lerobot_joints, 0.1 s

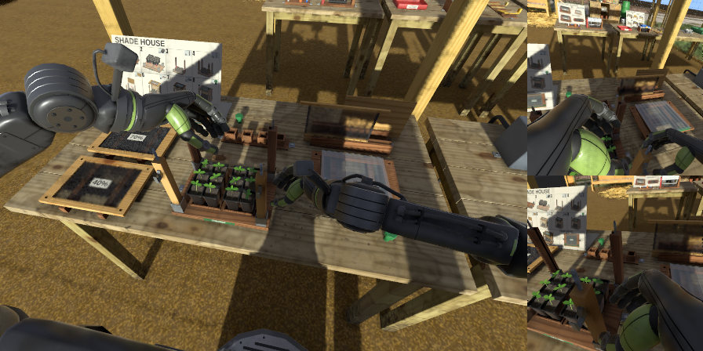R joints 63 34 -82 124 26 -61 111, 426 48 160, 0 65 -76, 100 -1 -1, 42, tips 15 18 125, 21 75 125, 4 76 126, -13 76 122, -27 78 109. L joints 46 72 -31 132 79 -56 71, 419 167 310, 2 -69 -72, -100 -2 -1, 42, tips 15 -18 124, 21 -75 126, 3 -76 125, -13 -76 122, -28 -78 110. Torso joints 463. Base. Head 11 50. Camera 98 16 607, 63 12 -76, 19 -98 0
{"right_j1.pos": 63.2, "right_j2.pos": 34.1, "right_j3.pos": -82.5, "right_j4.pos": 123.8, "right_j5.pos": 26.1, "right_j6.pos": -61.2, "right_j7.pos": 111.0, "right_grip.pos": 44, "right_thumb_x.pos": 15.2, "right_thumb_y.pos": 18.3, "right_thumb_z.pos": 124.5, "right_index_x.pos": 20.8, "right_index_y.pos": 74.9, "right_index_z.pos": 125.4, "right_middle_x.pos": 3.8, "right_middle_y.pos": 75.5, "right_middle_z.pos": 125.6, "right_ring_x.pos": -13.0, "right_ring_y.pos": 76.0, "right_ring_z.pos": 122.0, "right_little_x.pos": -27.5, "right_little_y.pos": 77.6, "right_little_z.pos": 109.3, "left_j1.pos": 46.2, "left_j2.pos": 72.2, "left_j3.pos": -31.4, "left_j4.pos": 131.8, "left_j5.pos": 79.4, "left_j6.pos": -56.2, "left_j7.pos": 71.1, "left_grip.pos": 44, "left_thumb_x.pos": 15.0, "left_thumb_y.pos": -18.1, "left_thumb_z.pos": 124.1, "left_index_x.pos": 20.8, "left_index_y.pos": -75.3, "left_index_z.pos": 125.6, "left_middle_x.pos": 3.4, "left_middle_y.pos": -75.7, "left_middle_z.pos": 125.3, "left_ring_x.pos": -12.6, "left_ring_y.pos": -75.6, "left_ring_z.pos": 122.0, "left_little_x.pos": -27.9, "left_little_y.pos": -77.5, "left_little_z.pos": 109.7, "t1.pos": 462.6, "forward.pos": 0.0, "left.pos": 0.0, "turn_left.pos": 0.0, "pan.pos": 11.0, "tilt.pos": 49.8}

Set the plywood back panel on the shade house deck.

{"right_j1.pos": 63.2, "right_j2.pos": 34.3, "right_j3.pos": -82.5, "right_j4.pos": 123.3, "right_j5.pos": 26.4, "right_j6.pos": -60.6, "right_j7.pos": 110.7, "right_grip.pos": 44, "right_thumb_x.pos": 15.3, "right_thumb_y.pos": 17.8, "right_thumb_z.pos": 124.5, "right_index_x.pos": 20.8, "right_index_y.pos": 75.0, "right_index_z.pos": 125.4, "right_middle_x.pos": 3.8, "right_middle_y.pos": 75.4, "right_middle_z.pos": 125.7, "right_ring_x.pos": -12.9, "right_ring_y.pos": 76.2, "right_ring_z.pos": 122.0, "right_little_x.pos": -27.8, "right_little_y.pos": 77.2, "right_little_z.pos": 109.3, "left_j1.pos": 46.6, "left_j2.pos": 71.4, "left_j3.pos": -31.7, "left_j4.pos": 131.3, "left_j5.pos": 79.1, "left_j6.pos": -56.7, "left_j7.pos": 71.0, "left_grip.pos": 44, "left_thumb_x.pos": 15.1, "left_thumb_y.pos": -18.2, "left_thumb_z.pos": 124.1, "left_index_x.pos": 20.8, "left_index_y.pos": -75.3, "left_index_z.pos": 125.6, "left_middle_x.pos": 3.5, "left_middle_y.pos": -75.7, "left_middle_z.pos": 125.2, "left_ring_x.pos": -12.6, "left_ring_y.pos": -76.0, "left_ring_z.pos": 121.8, "left_little_x.pos": -27.9, "left_little_y.pos": -77.7, "left_little_z.pos": 109.7, "t1.pos": 462.6, "forward.pos": 7.1, "left.pos": -2.2, "turn_left.pos": 0.0, "pan.pos": 11.0, "tilt.pos": 49.8}
